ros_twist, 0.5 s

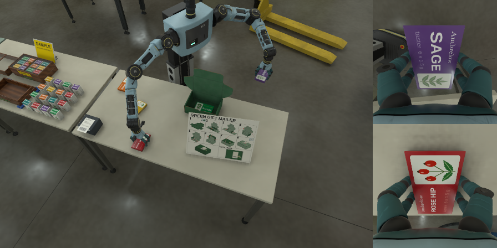R 288 -665 814, 0 0 -100, 87 50 0, 79, tips 19 -47 131, 19 48 131, -19 48 131, -19 -47 131. L 446 398 864, 0 0 -100, 94 33 0, 77, tips 18 46 131, 19 -48 131, -19 -48 132, -19 46 131. Base. Camera 1141 -878 2190, -46 32 -83, 63 77 -4

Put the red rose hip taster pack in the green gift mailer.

right_twist: {linear: {x: 0.001, y: -0.001, z: 0.117}, angular: {x: 0.00, y: 0.00, z: 0.00}}
right_gripper: {position: 0.063}
right_thumb: {thumb_x: 0.000, thumb_y: 0.005, thumb_z: 0.000}
right_index: {index_x: 0.000, index_y: -0.007, index_z: -0.001}
right_middle: {middle_x: 0.000, middle_y: -0.007, middle_z: -0.001}
right_ring: {ring_x: 0.000, ring_y: 0.005, ring_z: 0.000}
left_twist: {linear: {x: 0.000, y: 0.000, z: 0.000}, angular: {x: 0.00, y: 0.00, z: 0.00}}
left_gripper: {position: 0.062}
left_thumb: {thumb_x: 0.000, thumb_y: 0.000, thumb_z: 0.000}
left_index: {index_x: 0.000, index_y: 0.000, index_z: 0.000}
left_middle: {middle_x: 0.000, middle_y: 0.000, middle_z: 0.000}
left_ring: {ring_x: 0.000, ring_y: 0.000, ring_z: 0.000}
cmd_vel: {linear: {x: 0.000, y: 0.000}, angular: {z: 0.000}}
